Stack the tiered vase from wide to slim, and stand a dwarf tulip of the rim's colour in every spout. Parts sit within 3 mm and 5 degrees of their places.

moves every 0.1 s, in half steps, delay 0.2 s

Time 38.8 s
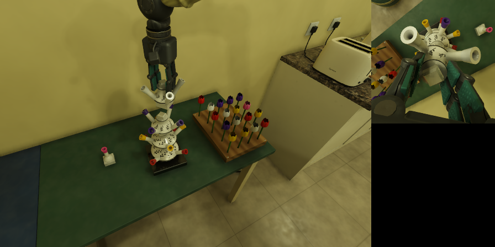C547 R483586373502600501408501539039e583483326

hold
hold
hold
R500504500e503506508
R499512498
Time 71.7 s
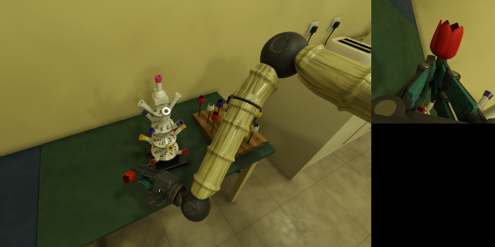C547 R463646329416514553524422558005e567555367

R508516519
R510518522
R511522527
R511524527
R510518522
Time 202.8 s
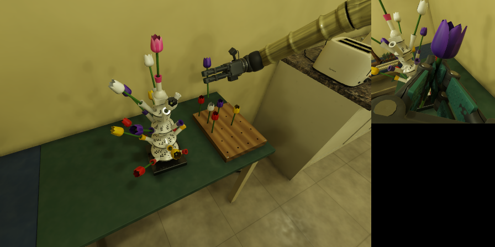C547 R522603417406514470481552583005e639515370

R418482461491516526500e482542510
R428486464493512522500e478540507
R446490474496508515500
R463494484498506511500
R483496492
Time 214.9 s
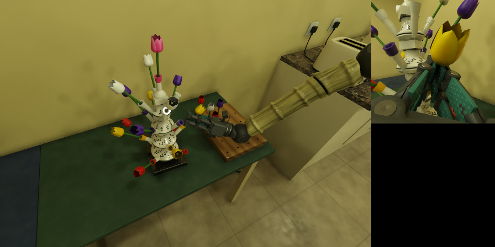C547 R507631382404472510499536593005e646560377

hold
hold
hold
hold
hold
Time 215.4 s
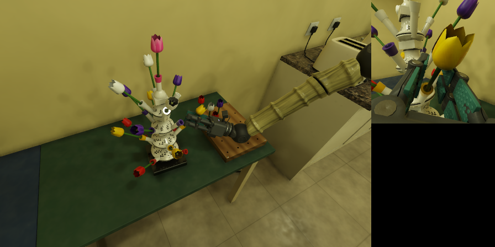C547 R507631383404472509499536593026e646560377

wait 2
R511502498
R524506496
R543512495
R556516494500498500500e534496501
R572520492499490496500
R582524493499480491500
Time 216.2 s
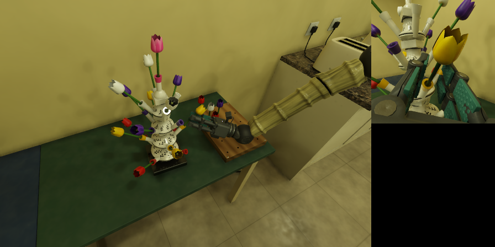C547 R512633382404472510499536593026e650560377

R593528498498472487500
R597530507502468484500
R597532519504468485500e525460498
R593532527507470486500
R588530537510472483500
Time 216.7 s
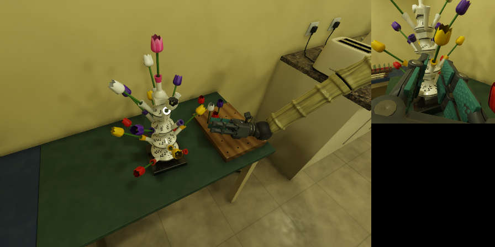C547 R536640382402482491485537592026e664553377

R583532548513474484500
R576530562518478488500
R565532572521484488500
R552530581523490487500e479502502
R538526588525494488500
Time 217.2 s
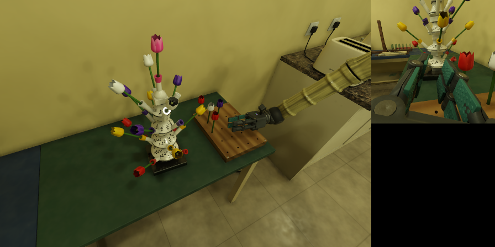C547 R560649393406497467467531589026e666547377

R516524595528500488500
R500522599527504489500
R480518591523506492500
R462512579522506493500
R459508554515506494500
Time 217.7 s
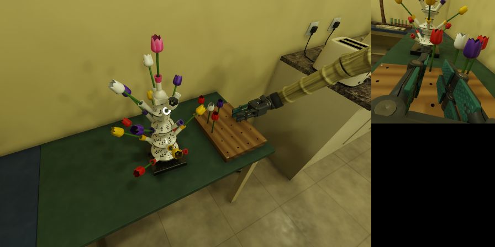C547 R568657420408516465466511594026e658552377

R466502532509506496500
R481500515506504498500
hold
R496498501
hold
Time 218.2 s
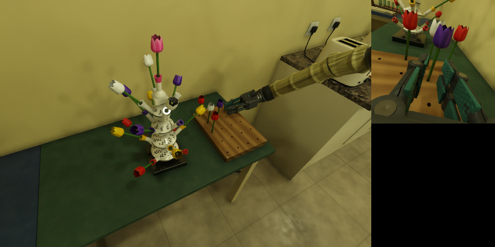C547 R560659431407523470470503595026e652555377

R493500497
R481504493
R463508489
R450510483
R446512481
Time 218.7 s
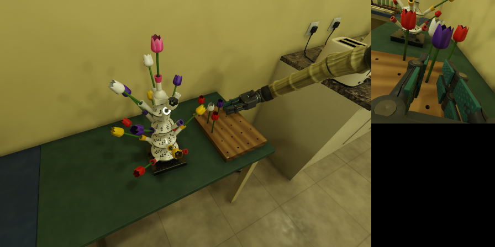C547 R557659430407523470470503595026e649556377

R458510485
R476506492
hold
R496500498
R499498498500502500474
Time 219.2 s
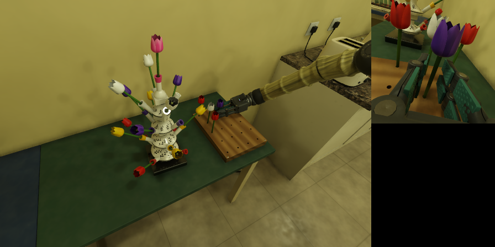C547 R547662427407523470470503595026e644558377

R496498498
R497498499502500499500
R500500500
hold
hold
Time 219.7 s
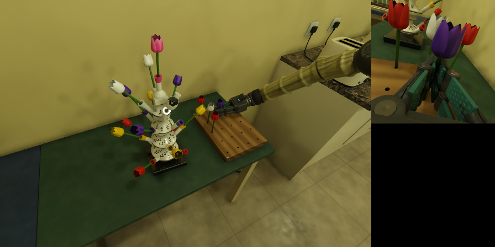C547 R546662427407523471471502596005e644557377

R502488499
R500472500
R500450500e504454499
R501434494500500500500
R509426474497502499500
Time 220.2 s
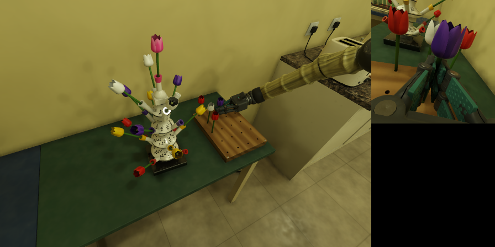C547 R546658427407523471471503596005e645555377

R522422454492506503500
R524424435489512505500
R519430424486516507500
R510432418485518510500e588448484
R502432417486520512500e591462482
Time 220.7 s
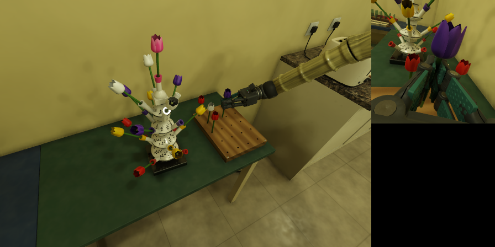C547 R551636414404518479480509598005e663532375

R492434416493522514500e590484483
R484438416497522517500e584504484
R472440420502520521500e565522490
R462444422507516522500
R450448423514514524500
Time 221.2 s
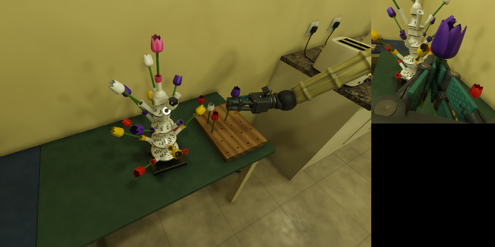C547 R549620394400505497498514599005e683527371

R443450427518512527500
R440456432521510527500
R435460436523508528500
R430464439525504529500
R428466440525502529500
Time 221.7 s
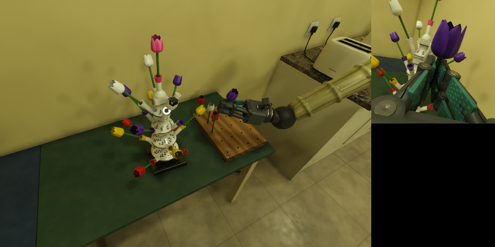C547 R535607374402482508509499600005e684537372

R430472446521500524500e411526514
R437476453518498519500
R449482464515498514500
R464488476508500509500
R484496487505500504500
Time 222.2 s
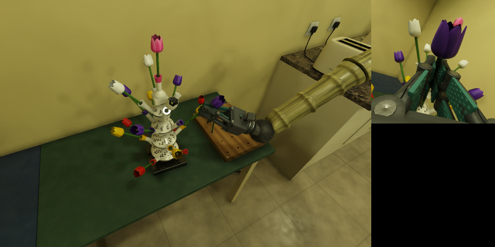C547 R516598359409458503512481597005e660546377

R497498495
hold
hold
hold
hold
R494506499
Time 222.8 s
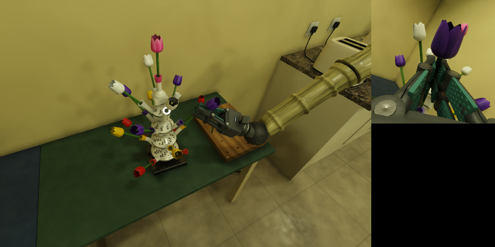C547 R513598357410457502512479597005e657546377

R488514501499502498500
R485518503
R485518506500502500500
R483520507
R480524506
R477528508
